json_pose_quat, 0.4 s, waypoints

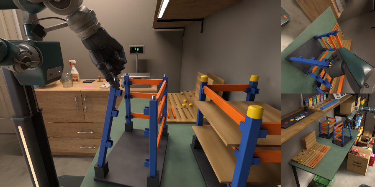R 534 -389 298, 39 -24 -89, 14 97 -20, 3, tips 15 35 124, 16 61 125, 6 45 63, -10 43 56, -22 41 51. Base. Camera 631 -792 400, -6 95 -31, 100 6 -2
{"arm": {"position": [0.534, -0.389, 0.298], "rotation": [0.208, 0.048, 0.970, -0.114], "gripper": 0.003, "thumb": [0.015, 0.035, 0.124], "index": [0.016, 0.061, 0.125], "middle": [0.006, 0.045, 0.063], "ring": [-0.010, 0.043, 0.056], "little": [-0.022, 0.041, 0.051]}, "base": [0.000, 0.000, 0.000]}

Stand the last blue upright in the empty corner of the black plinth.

{"arm": {"position": [0.516, -0.401, 0.301], "rotation": [0.244, 0.058, 0.964, -0.088], "gripper": 0.000, "thumb": [0.020, 0.065, 0.110], "index": [0.022, 0.030, 0.109], "ring": [-0.011, 0.042, 0.056], "little": [-0.021, 0.041, 0.051]}}
